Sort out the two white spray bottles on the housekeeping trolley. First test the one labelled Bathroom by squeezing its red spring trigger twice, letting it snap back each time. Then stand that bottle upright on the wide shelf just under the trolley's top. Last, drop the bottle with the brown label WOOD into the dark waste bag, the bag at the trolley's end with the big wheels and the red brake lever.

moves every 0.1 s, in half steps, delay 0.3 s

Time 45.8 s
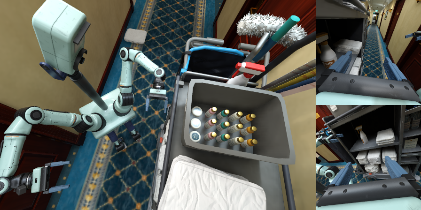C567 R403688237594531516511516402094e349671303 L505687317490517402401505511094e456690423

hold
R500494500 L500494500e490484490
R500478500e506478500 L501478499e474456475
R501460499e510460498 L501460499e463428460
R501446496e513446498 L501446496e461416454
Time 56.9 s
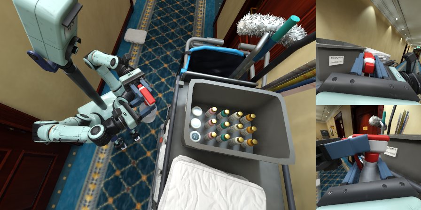C567 R498632309578502563562480424051e383658282 L495616307557477422419499441030e411670392

hold
hold
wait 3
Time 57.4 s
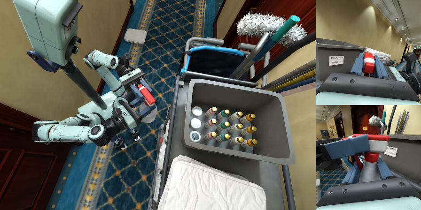C567 R498632309578502563562480424051e383658282 L495616307557477422419499441030e411670392

hold
hold
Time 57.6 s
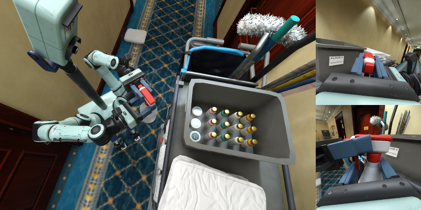C567 R497632310578502563562480424078e383658282 L495616307557476422419499441030e412670392

hold
hold
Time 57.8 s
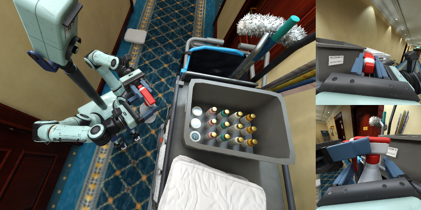C567 R497632310578502563562481424084e383658282 L495617307557476422419499441030e411670392

R500500500500500500460
R500500500500500500460
R500500500500500500460
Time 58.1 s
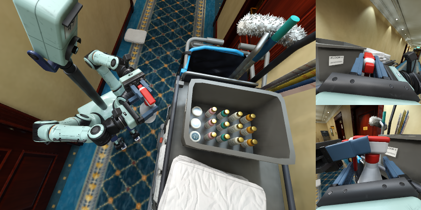C567 R498632310578502563562481424084e383658282 L495616307557476422419499441030e411670392

R499498501500500500490
R499498501500500500490
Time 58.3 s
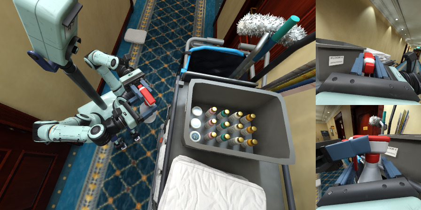C567 R497632310578502563562481424062e383658282 L495616307558475422419499441030e411670392

R499498501500500500490
hold
